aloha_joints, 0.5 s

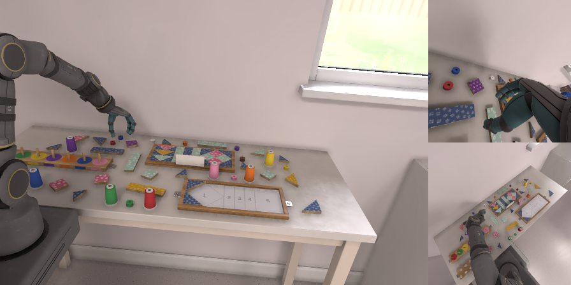R joints 1 12 -8 110 -36 35 65, 499 -118 95, -3 2 -100, 68 -74 -4, 46, tips 12 10 105, 20 68 105, 5 69 106. Torso joints 453. Base. Camera -437 -468 567, 89 1 -46, 5 -100 7
[0.020, 0.207, -0.135, 1.926, -0.628, 0.615, 1.128, 0.57, 0.012, 0.010, 0.105, 0.020, 0.068, 0.105, 0.005, 0.069, 0.106, 0.453, 0.000, 0.000, 0.000]

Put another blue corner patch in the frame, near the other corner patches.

[-0.175, 0.474, -0.075, 1.574, -0.671, 0.818, 1.357, 0.56, 0.012, 0.010, 0.105, 0.020, 0.068, 0.105, 0.005, 0.069, 0.106, 0.453, 0.000, 0.000, 0.000]
